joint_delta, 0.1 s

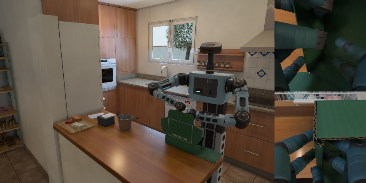R joints 72 39 -108 125 34 -75 8, 388 -86 980, 42 4 -91, -3 100 3, 2, tips 18 -12 128, 19 6 127, -19 6 127, -19 -12 129. L joints 47 25 -71 99 62 -61 -27, 429 -60 1000, 9 -55 -83, 4 84 -55, 51, tips 18 31 131, 19 -36 131, -19 -34 131, -19 31 131. Torso joints 864. Base. Camera 1491 662 1627, -67 -70 -23, -72 69 -1

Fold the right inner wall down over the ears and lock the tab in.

R496502496494499507498498t500521489i500471478m500471479r500532478 L508496502498512481505483t500500500i500517499m500507500r500500500 T499 B500500500
